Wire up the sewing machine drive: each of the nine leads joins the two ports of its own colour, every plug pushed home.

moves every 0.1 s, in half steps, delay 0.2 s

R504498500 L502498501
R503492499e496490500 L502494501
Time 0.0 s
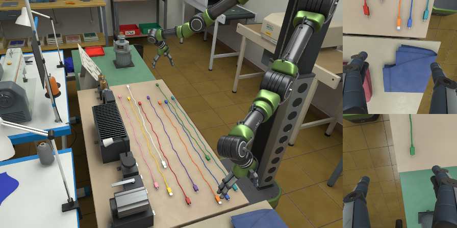C535 R493704694500600500405500469126t500425646i512574647m488574647e548613655 L570693407500600500595500531126t500575645i512426647m488426647e605616468

R503478499e496476500 L502480501e497476497
R502462501e496460500 L504464501e497462497
R504454501e496450500 L504454501e497452497
R504458500e496454500 L504460501e497456497
Re496468500 L504474501e497468497
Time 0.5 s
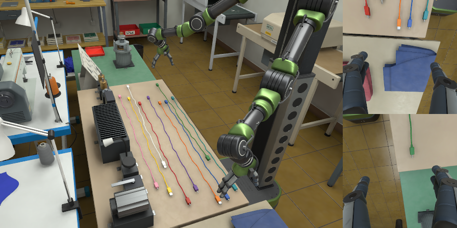C535 R492702694500600500405500469126t500425646i512574647m488574647e548611655 L569691407500600500595500531126t500575645i512426647m488426647e605614468

hold
hold
hold
hold
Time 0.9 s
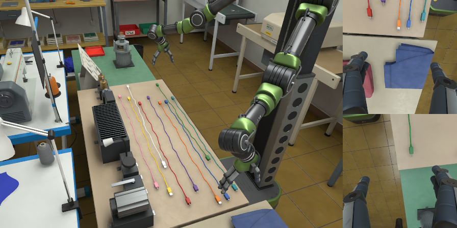C535 R493697694500600500405500469126t500425646i512574647m488574647e548606655 L570686407500600500595500531126t500575645i512426647m488426647e605609468

hold
hold
R510502491499500502500t500506500i500494500m500494500 L513504500t500494500i500506500m500506500
R517506477501498503500t500512500i500488500m500488500 L524510498498496499500t500488500i500512500m500512500
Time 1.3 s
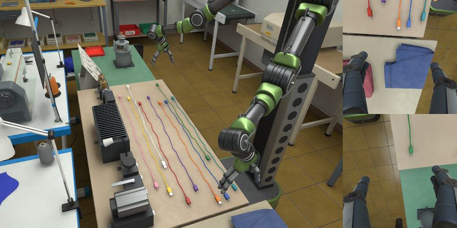C535 R492697694500600500405500469126t500425646i512574647m488574647e548606655 L570686407500600500595500531126t500575645i512426647m488426647e605609468

R530514449500496504500t500511500i500489500m500489500 L549522495494494498500t500488500i500512500m500512500
R546520423502494507500t500511499i500490499m500490499 L574532491491490497500t500489500i500511500m500511500
R560526396501492509500t500511499i500490499m500490499 L603542493489488494500t500489500i500511500m500511500
R569532378501492509500t500511500i500489500m500489500 L625552497488484493500t500489500i500511500m500511500
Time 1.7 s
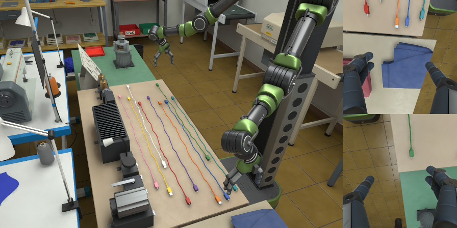C535 R495698690499600500405499468107t500437646i512562647m488562647e552611653 L574688407501600499594500533108t500563646i512438647m488438647e607611469

R574536370501492509500t500512500i500488500m500488500 L636556506488482493500t500489500i500511500m500511500
R575538366501492509500t500513500i500487500m500487500 L642558514488482493500t500489500i500511500m500511500
R576540364501492509500t500512500i500488500m500488500 L641558529488484493500t500489500i500511500m500511500
R576540364501492509500t500512500i500488500m500488500 L638560541490486492500t500489500i500511500m500511500
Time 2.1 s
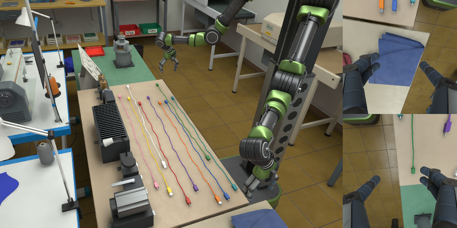C535 R505703671494600501407495464079t500451646i512548647m488548647e570626640 L592696406504600493591499541081t500550646i512452647m488452647e616619474

R575540366502492507500t500512500i500488500m500488500 L630562559493488495500t500489500i500512500m500512500
R575540366502492507500t500512500i500488500m500488500 L620566572494490498500t500488500i500512500m500512500
R575540366t500512500i500488500m500488500 L601570591499494502500t500488500i500512500m500512500
R575540366501494503500t500505499i500496499m500496499 L584574602502498505500t500497499i500501499m500501499
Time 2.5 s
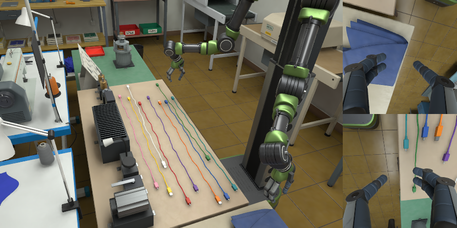C535 R516710650489599502409491460050t500466646i512533647m488533647e588634630 L613706412508599488588498548054t500536646i512465647m488465647e628628484

R574540365t500519494i500485496m500485496 L564568603505502508500t500487496i500510497m500510497
R573540367502494501500t500502500i500498500m500498500 L547560597505504510500t500496500i500504500m500504500
R568538376t500515495i500488497m500488497 L533544576505502508500t500497501
R563532389501496498500t500494503i500502502m500502502 L525528558t500500501i500500501m500500501
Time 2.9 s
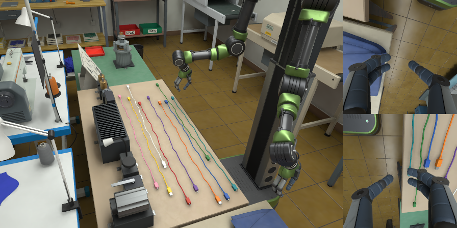C535 R527716628488599504410490457022t500482643i512521645m488521645e601637626 L626717427505599490587501549032t500524644i512475645m488475645e637634499

R547524415 L517514534503500503500t500481493i500515496m500515496
R535518440t500492503 Lt500499500i500502500m500502500
R519510466499500497500
R510506485
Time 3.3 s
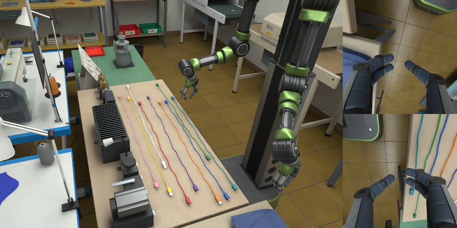C535 R536721611488599505411491455024t500479645i512520646m488520646e606637624 L630722436502600491588502548015t500514642i512483645m488483645e641636508

L501498503t500504501
R503500499
R502498501500500500500
hold
hold
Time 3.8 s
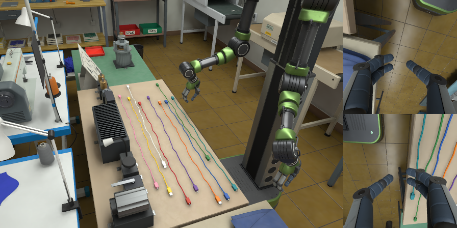C535 R538722608489599504411492455027t500477645i512521647m488521647e606637624 L630722436502600492588502548027t500523645i512478646m488478646e642636509

hold
hold
L503498503
R503498503
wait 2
R501500503
hold
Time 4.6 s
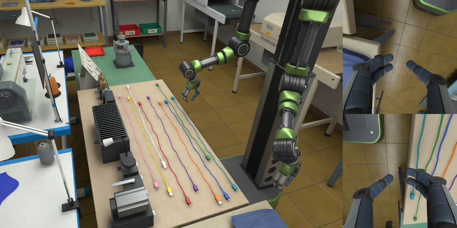C535 R538722608489599505411492455027t500477645i512521647m488521647e606637624 L630722437502600492588502548027t500523645i512478646m488478646e642636509

hold
B502499500
B507497498
B515494497
L497498501 B524491495
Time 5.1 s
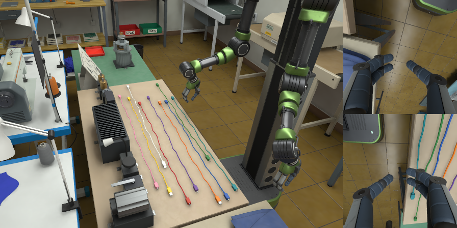C535 R538722608489599505411492455027t500477645i512521647m488521647e606637624 L630722437502600492588502548027t500523645i512478646m488478646e641636509

B532488493
B539485491
B545482490
B550480490
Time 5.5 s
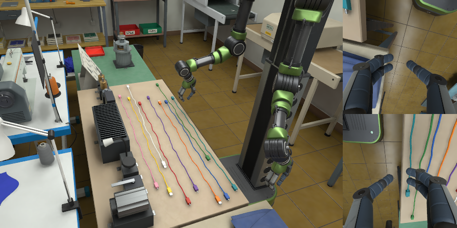C535 R530721610488599505410492456027t500477645i512521647m488521647e597637625 L619722437501600492588503547027t500523645i512478646m488478646e631636510

B554479489
B557478488
B560476486
B561475486
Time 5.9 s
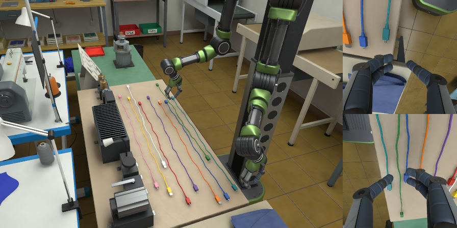C535 R507722615489599505409492459027t500477645i512521647m488521647e576637628 L592722440501600492590502544027t500523645i512478646m488478646e606636512

B561475487
B560476487
B559477487
B555479488
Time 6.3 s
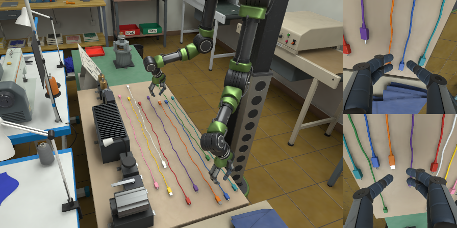C535 R481722623489599506408492463027t500477645i512521647m488521647e550637633 L559722444501600492591502540027t500523645i512478646m488478646e576636515

B551480489
B546482490
B540484491
B532487493
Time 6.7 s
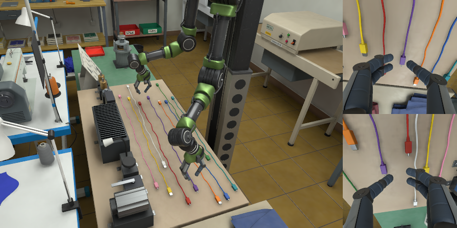C535 R457722631490599506406492466027t500477645i512521647m488521647e527637638 L528722449501600492593502537027t500523645i512478646m488478646e549636520

B525490495
B518493496
B510497498
hold
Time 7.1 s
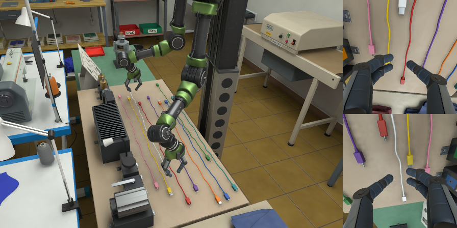C535 R443722636490599506406492468027t500477645i512521647m488521647e513637642 L510722453501600491594502535027t500523645i512478646m488478646e532636523

hold
hold
hold
hold
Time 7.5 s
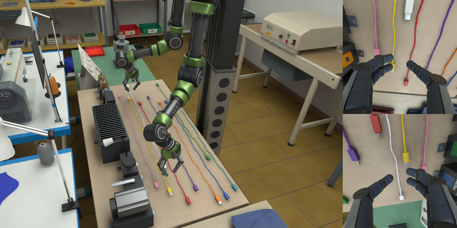C535 R441722637490599506405492469027t500477645i512521647m488521647e511637642 L507722453501600492594502535027t500523645i512478646m488478646e529636524

hold
hold
hold
hold
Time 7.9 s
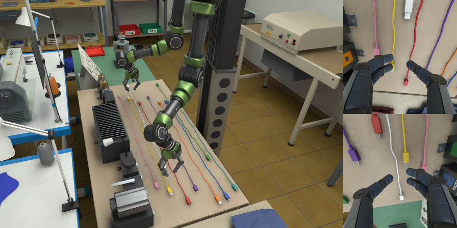C535 R441722637490599506405492468027t500477645i512521647m488521647e510637642 L507722453501600492594502535027t500523645i512478646m488478646e529636523

R494498498 L494500498
R479500494501500498500 L482500496
R454502487 L459502489
R432506481500500494500 L440504482
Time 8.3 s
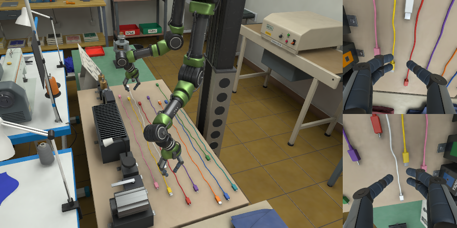C535 R441722637490599506405492468027t500477645i512521647m488521647e510637642 L507722453501600492594502535027t500523645i512478646m488478646e529636523

R417506476500500494500 L425504478
R414506474500500494500 L423504478
R427502477500500494500 L434504482
R448500485 L454502487
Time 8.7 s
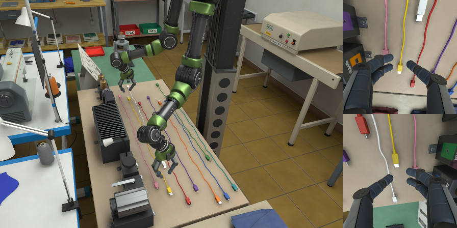C535 R432723634492599507405494468027t500477645i512521647m488521647e499636640 L499723451501600491594502535027t500523645i512478646m488478646e524635518

R471498491 L475500493
R488498498
hold
hold
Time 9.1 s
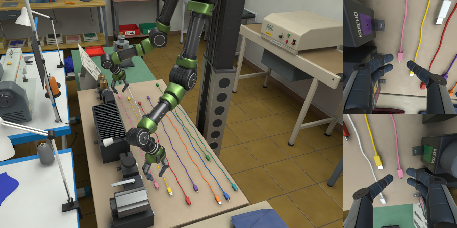C535 R422723631495600507405497468027t500477645i512521647m488521647e486632637 L490723448501600492594502535027t500523645i512478646m488478646e519633512

hold
hold
hold
R502504505500498500500 L504502501
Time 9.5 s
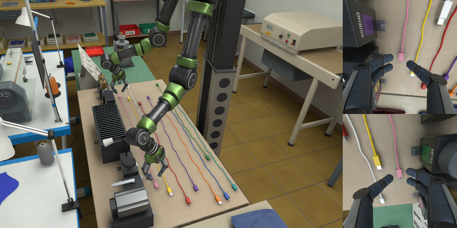C535 R421723631495600507405497468027t500477645i512521647m488521647e485632637 L490723448501600492594502535027t500523645i512478646m488478646e519633511

R503508510 L506508502
R505518515500496500500 L508518501499500502500
R504526518 L508526501
R504536517500496500500 L509536499
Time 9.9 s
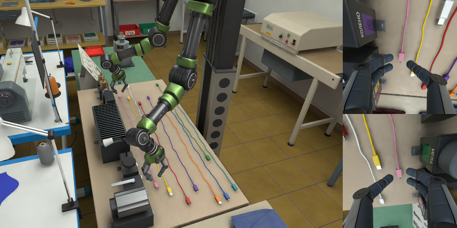C535 R421724631495600507405497468027t500477645i512521647m488521647e485632637 L490724448501600492594502535027t500523645i512478646m488478646e519633511

R501542513 L508542501
R501546509 L506546500
R498546506t500504500i500496500m500496500 L504546501t500496500i500504500m500504500
R497538501t500505500i500495500m500495500 L500536500i500505500m500505500
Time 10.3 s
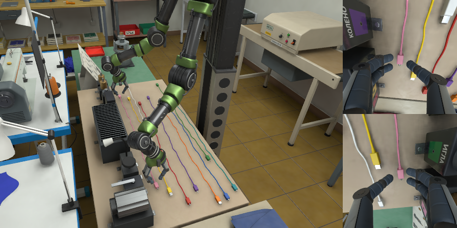C535 R422729633495600507406497466027t500477645i512521647m488521647e483631637 L491729448500600491594503535027t500523645i512478646m488478646e518632509

R496526500t500505500i500495500m500495500 L497526501t500495500
R498514499t500505500i500495500m500495500 L498514499t500495500i500505500m500505500
R500508500t500505500i500495500m500495500 L499508502t500495500i500505500m500505500
Rt500505500i500495500m500495500 Li500505500m500505500
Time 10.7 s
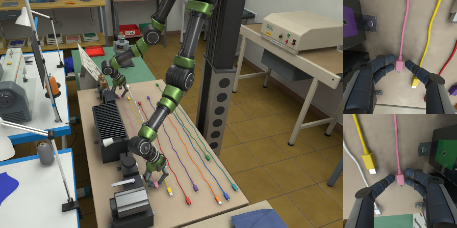C535 R421735634495600507406497466018t500482645i512517647m488517647e476628636 L491736447500600491594503535019t500519645i512482646m488482646e515630505

Rt500499500i500495500m500499500 Lt500496500i500505500m500505500
Rt500499500i500498500 Lt500501500i500505500m500499500
Rt500505498i500498499m500496498 Lt500499500i500501500m500502499
Rt500510497i500496498m500493497 Lt500495498i500502499m500505498
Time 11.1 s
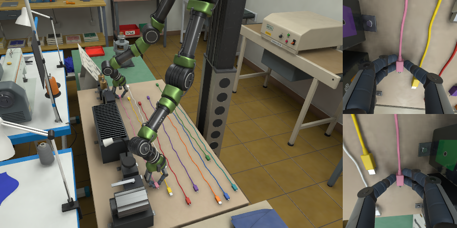C535 R421735634495600507406497466012t500484646i512513647m488514647e474627636 L491736447500600491594503535012t500516645i512487647m488486647e514629504

Rt500513496i500494498m500491497 L501506503t500490497i500504498m500508497
R504500501t500511496i500494498 L501502503t500488496i500506498m500508497
R504496501i500493498 L503496503
R504486501 L501486503i500506498m500508497
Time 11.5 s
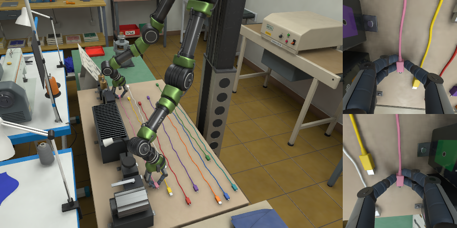C535 R420736633495600507406497466009t500486645i512512646m488513646e474627636 L491736447500600492594503535011t500515645i512489646m488487646e514629503

R504474501 L501474503
R504464501 L502464501
R506462502 L503462503
R503470503 L504470501
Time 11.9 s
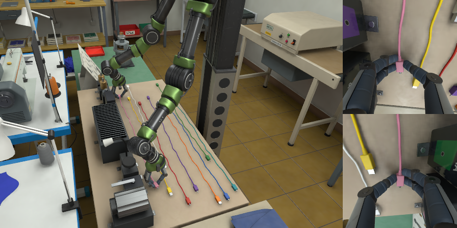C535 R420734633495600507406497466009t500487644i512512646m488514647e477628636 L490735447500600491594503535009t500514645i512488646m488487646e515631505

hold
hold
hold
hold
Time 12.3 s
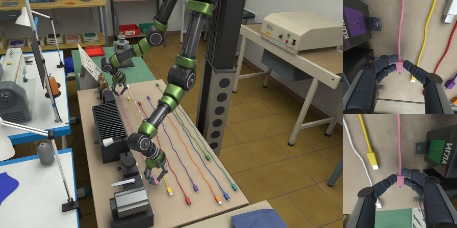C535 R421729634495600507406497466009t500487644i512512646m488514647e481630637 L491730447500600491594503535009t500514645i512488646m488487646e517632508

hold
R499492508500494500500t500512496i500491497m500489496 L500490511500504500500t500489495i500508496m500510496
R498482516500488500500t500518492i500486494m500484493 L496482522500512500500t500482492i500514494m500515494
R492464533497474501500t500519491m500483493 L488464545501524503500t500481491m500516493
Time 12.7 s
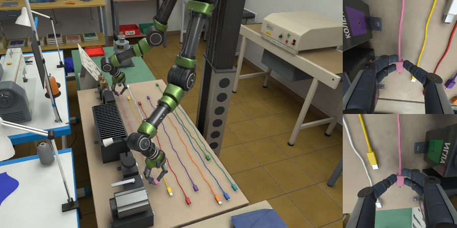C535 R421729633495600507406497466009t500487644i512512646m488514647e481630637 L490730447500600491594503535009t500514645i512488646m488487646e517632509

R486446550496462500500i500485493 L479446567501538503500i500514494
R477428566495448502500m500482493 L472426588502552505500
R474418580495438502500 L466414603502562505500
R472416586495432502500 L463414612502568505500
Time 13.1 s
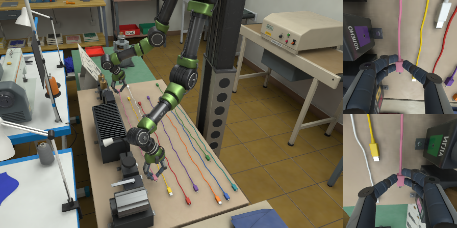C535 R419725637494600505410497456008t500488644i512512646m488514647e484632639 L489726452498600492597503525008t500513644i512489646m488487646e520634516

R474422586496430500500 L461420618503570503500
R475440578496430500500 L458438625505570504500
R479458567497430501500 L455456633505570504500
R486476550497432501500 L453476643505568504500
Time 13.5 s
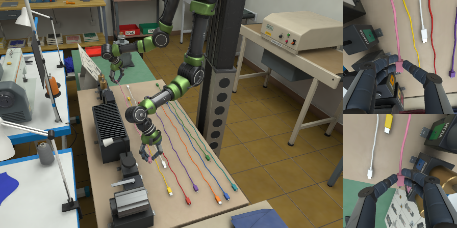C535 R415713650492600499431494428008t500488644i512511646m488514647e491634642 L483713469494600494599506491008t500513644i512489646m488487646e531637531

R493488536497436501500 L451488650505566504500
R499494525496438500500 L451496655505562504500
R503496520496440500500 L450500657504560506500
R507498515496442500500 L452500657506558507500
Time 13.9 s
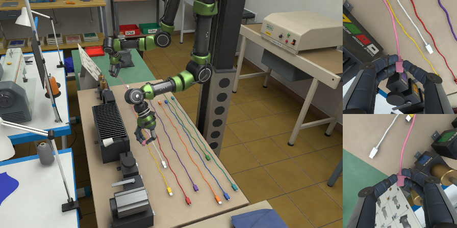C535 R412708658493600494461491408008t500488644i512511646m488514647e494635644 L475707490491600499589507456008t500513644i512489646m488487646e540637537

R510500514495442502500 L452502657507558505500
R510506512495442502500 L452502657507558505500
R510514514495442502500 L454504658505558504500
R510530514497444501500 L454512658505558504500
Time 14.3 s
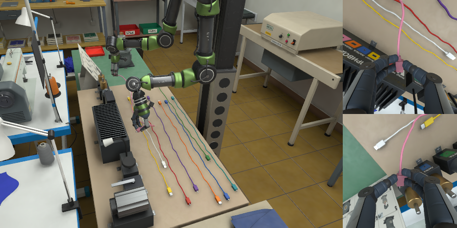C535 R412707661496599489492489401008t500488644i512511646m488514647e498636644 L467707514490599504571510430008t500513644i512489646m488487646e545637536

R510548514497446501500 L454524653505556504500
R508564512497452501500 L460544637505550504500
R507570509497460503500 L466560613505540504500
R504562506497472503500 L477560579504528501500
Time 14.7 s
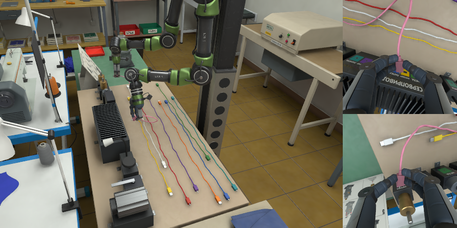C535 R413711663499599486523487404008t500488644i512511646m488514647e502636645 L460708538490599509546512412008t500513644i512489646m488487646e541637533

R505546504497484501500 L486550548504518501500
R504528501 L494532523
hold
hold
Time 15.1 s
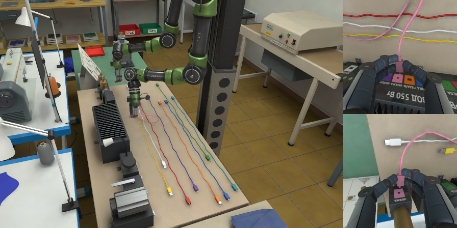C535 R414721665501599484540485410008t500488644i512511646m488514647e502636646 L455717553491599512529514405008t500513644i512489646m488487646e534637535

hold
hold
hold
hold
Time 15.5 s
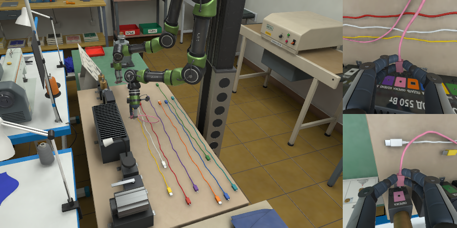C535 R414723665502599484541485410008t500488644i512511646m488514647e501636646 L455719555491599513527515405008t500513644i512489646m488487646e533637535

hold
R501498496 L503500499
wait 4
R496502499502498501500 L495502496
R489506496502496501500 L488508493497502501500
R471514491502494501500 L471516487496506500500
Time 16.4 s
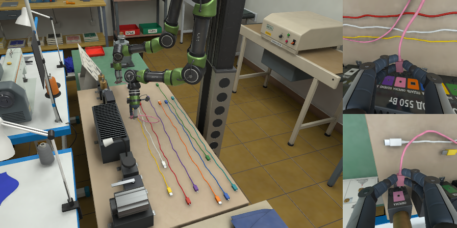C535 R414723664502599484541485410008t500488644i512511646m488514647e501636646 L455719554491599513527515405008t500513644i512489646m488487646e533637535

R458518487504492501500 L458522482493508502500
R454518487504492501500 L454522481
R460516487 L459518483496506500500
R470508489502496501500 L471512487
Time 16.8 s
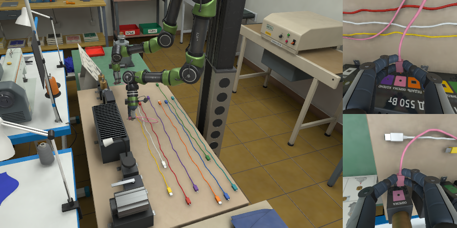C535 R411725663502599485543486411008t500488644i512511646m488514647e497635646 L451722553491599511525513404008t500513644i512489646m488487646e529637537

R478502492 L480504490497502501500
R485498494 L486500493
R487498495 L487498495
R488498493 L485498494
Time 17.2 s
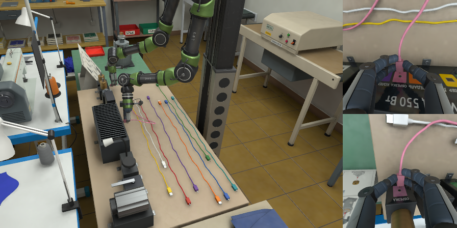C535 R405727662502599486546487412008t500488644i512511646m488514647e490634646 L445724551491599510522511403008t500513644i512489646m488487646e524637538

R484500492 L483500494
R476498489 L478500492
R468498488 L468498488
R461496485 L459498485
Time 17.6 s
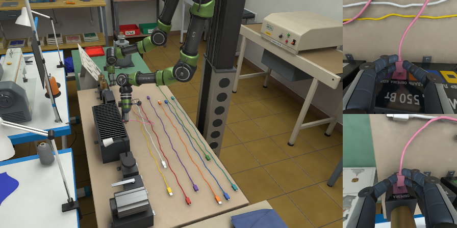C535 R403727661502599487546487412008t500488644i512511646m488514647e488633646 L443724550491599509522511403008t500513644i512489646m488487646e522636539

R457498484 L455498483
R457496484 L454498485
R464498487 L462500488
R476496491 L473500492
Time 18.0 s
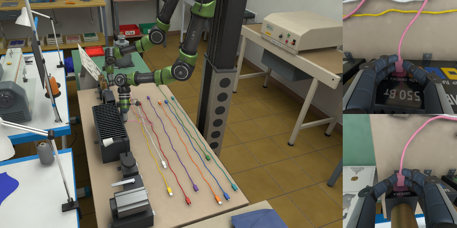C535 R401727660503599487546487412007t500488644i512512646m488514647e483631646 L441724549492599509522511403008t500512644i512488646m488486647e518636539

R489496496 L486500497
R502496501 L499500502
R512496502 L509500505
R512496502 L509500503
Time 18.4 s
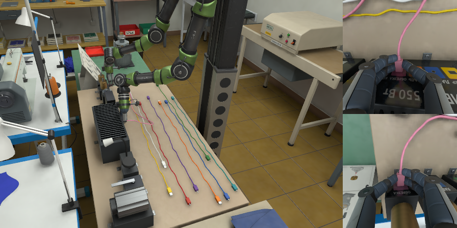C535 R400727660503599487546487412007t500488644i512512646m488514647e482631646 L441724549492599509522511403008t500512643i512487646m488486647e518636539

L507500503
hold
hold
hold
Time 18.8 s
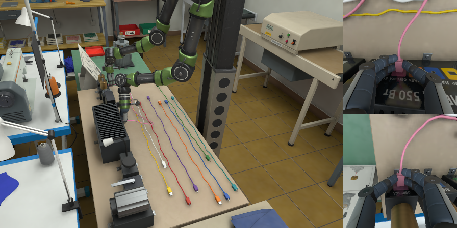C535 R401727660502599487546487412007t500488644i512512646m488514647e486632646 L441724549491599509522511403008t500512643i512488646m488486647e521636539

R503498497t500516492i500487494m500484493 L502498501t500485493i500513494m500516493
R501496496t500507497i500495497m500492496 L500496500t500494498i500505498m500508497
R501492496t500496501i500504500m500501499 L500492500t500504501i500497500m500499499
R503488497t500493502i500507501m500505500 L502488501t500507502i500493501m500495500
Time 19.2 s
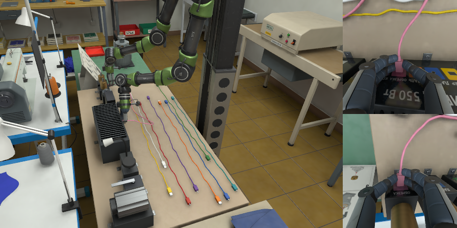C535 R401727660502599487546487412007t500488644i512512646m488514647e486633646 L441724549491599509522511403008t500512644i512488646m488486647e521636539

R507478498t500493501i500508501m500505500 L506478502t500507502i500493501m500495500
R514470503500502500500i500505501 L513470500500498500500t500505501
R525460507500512500500t500499500i500502500 L527464491500490500500t500502500i500498500m500499500
R538458512503524499500t500497500i500503500m500503500 L541462475498480499500t500503500i500497500m500497500
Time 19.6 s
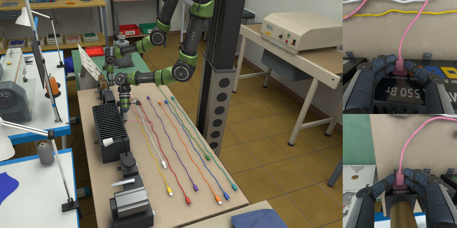C535 R401726660502599487546487412018t500481646i512517646m488517647e487633646 L442722550491599509522511403019t500518645i512483647m488482646e521636539

R548466514503542499500 L554472452499466497500i500497500
R554480516504556500500 L561484433499454497500
R558490517504566500500 L564496419499446497500
R558496517506570500500 L566502414497444497500
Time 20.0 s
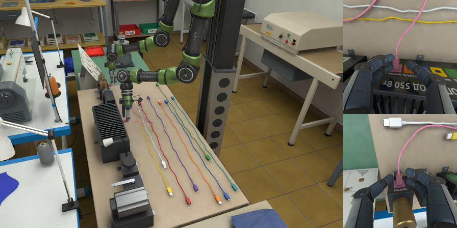C535 R406720662501599487537488408025t500478646i512521647m488521647e494635645 L446717547490599508530510405026t500522646i512479647m488479647e527637537

R558498517506572500500 L566504414497442497500
R558500517505572498500 L567506412497442497500
R558500517505572498500 L567506412497442497500
R558498517505572498500 L567504412497442497500
